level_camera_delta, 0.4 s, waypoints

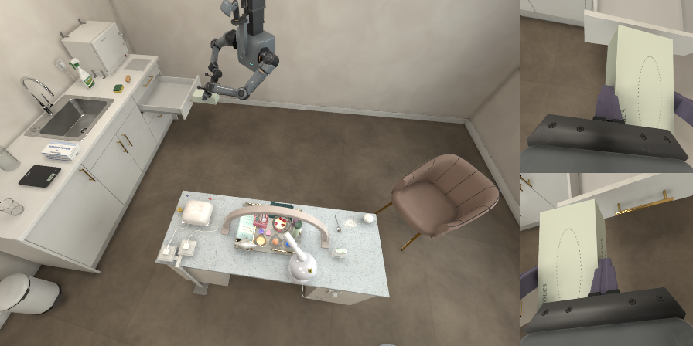R -520 1407 2015, -56 83 -5, 11 13 99, 0. L -547 1406 1880, -49 83 27, 29 -14 95, 0. Base. Camera 2246, 0 82 58, 100 0 0

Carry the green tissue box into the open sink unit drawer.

R499498495499500500501 L502499506502499500500 B583407487
